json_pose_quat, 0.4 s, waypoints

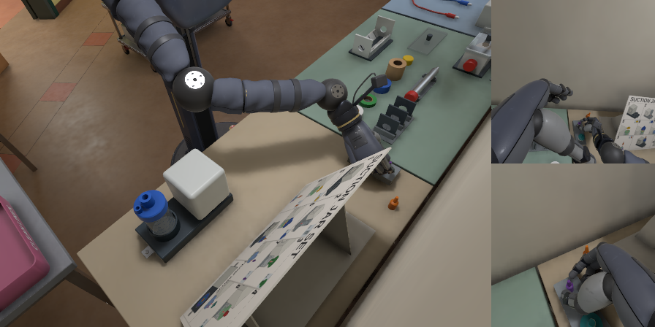R 744 -83 47, 50 41 -77, 64 -77 1, 11, tips 15 28 124, 16 64 125, 6 44 74, -10 40 66, -22 39 59. L 606 97 376, 4 -81 -59, -100 -8 4, 96, tips 15 12 123, 21 -106 124, 4 -106 125, -13 -107 122, -28 -104 102. Camera 808 -628 683, -44 43 -79, 77 63 -9
{"right": {"position": [0.744, -0.083, 0.047], "rotation": [0.113, -0.884, -0.320, -0.322], "gripper": 0.011, "thumb": [0.015, 0.028, 0.124], "index": [0.016, 0.064, 0.125], "middle": [0.006, 0.044, 0.074], "ring": [-0.010, 0.040, 0.066], "little": [-0.022, 0.039, 0.059]}, "left": {"position": [0.606, 0.097, 0.376], "rotation": [0.320, 0.661, -0.599, 0.320], "gripper": 0.096, "thumb": [0.015, 0.012, 0.123], "index": [0.021, -0.106, 0.124], "middle": [0.004, -0.106, 0.125], "ring": [-0.013, -0.107, 0.122], "little": [-0.028, -0.104, 0.102]}}

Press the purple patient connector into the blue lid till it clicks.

{"right": {"gripper": 0.004, "thumb": [0.015, 0.034, 0.124], "index": [0.015, 0.061, 0.125], "ring": [-0.009, 0.040, 0.066], "little": [-0.021, 0.040, 0.059]}, "left": {"position": [0.605, 0.097, 0.376]}}
